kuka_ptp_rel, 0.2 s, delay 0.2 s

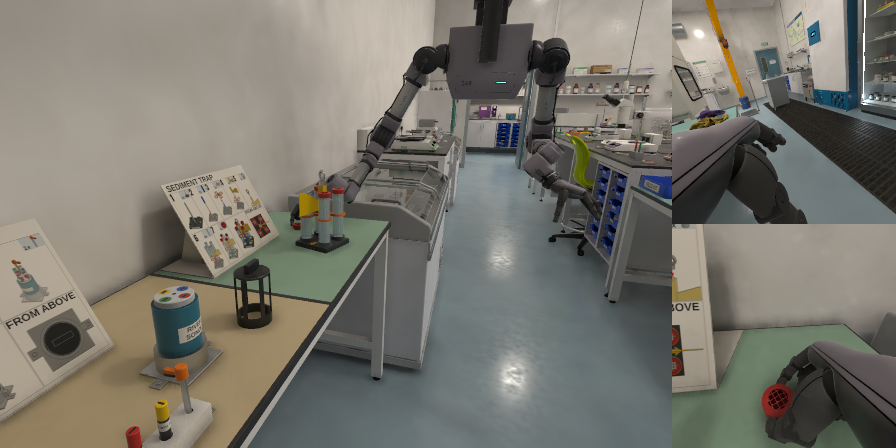R joints -7 29 51 -29 -38 154, 329 -666 819, 54 -18 -82, -39 -92 -5, 24, tips 15 18 124, 23 71 126, 5 44 74, -11 40 66, -27 38 59. L joints -29 4 122 134 67 -82, 325 315 931, 44 12 -89, -16 -96 -21, 96, tips 15 12 123, 26 -105 124, 5 -106 125, -16 -106 122, -40 -102 103. Torso joints 629. Base. Camera 1740 -61 1284, -91 -29 -29, -30 95 0

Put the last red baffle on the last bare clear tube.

R: PTP_REL {A1 -2.63, A2 1.63, A3 5.25, A4 2.78, A5 -1.29, A6 -2.68}
R: GRIP(7.7)
R: SET_thumb({thumb_x 0.0, thumb_y 0.8, thumb_z -1.2})
R: SET_index({index_x -0.1, index_y -1.2, index_z -0.4})
R: SET_middle({middle_x 0.0, middle_y 0.1, middle_z -2.5})
R: SET_ring({ring_x -0.1, ring_y -0.1, ring_z -2.6})
R: SET_little({little_x -0.1, little_y 0.0, little_z -1.6})
L: PTP_REL {A1 0.00, A2 -0.14, A3 -0.02, A4 -0.07, A5 -0.07, A6 -0.04}
